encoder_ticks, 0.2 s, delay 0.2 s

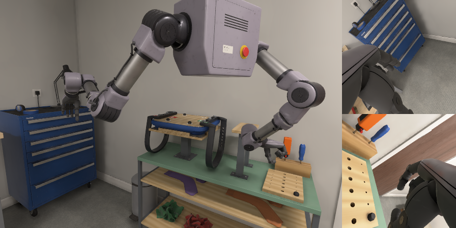R joints -58 0 104 -46 -88 122, -93 -405 877, -39 -21 -89, -25 -91 32, 21, tips 15 21 108, 23 72 110, 5 44 74, -11 40 66, -27 37 59. L joints 24 24 90 24 -77 0, 592 424 1066, 0 0 -100, -100 0 0, 96, tips 15 12 123, 26 -105 124, 5 -106 125, -16 -106 122, -40 -102 103. Torso joints 613. Base. Camera -519 555 1263, 81 -55 -17, -56 -83 2
1389,2043,3230,1521,1043,3431,21,15,21,108,23,72,110,5,44,74,-11,40,66,-27,37,59,2319,2324,3074,2324,1173,2050,96,15,12,123,26,-105,124,5,-106,125,-16,-106,122,-40,-102,103,613,0,0,2048

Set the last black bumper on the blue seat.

1384,2103,3085,1655,1239,3686,21,15,21,108,23,71,110,5,44,74,-11,40,66,-27,37,59,2318,2324,3075,2323,1173,2050,96,15,12,123,26,-105,124,5,-106,125,-16,-106,122,-40,-102,103,613,0,0,2048
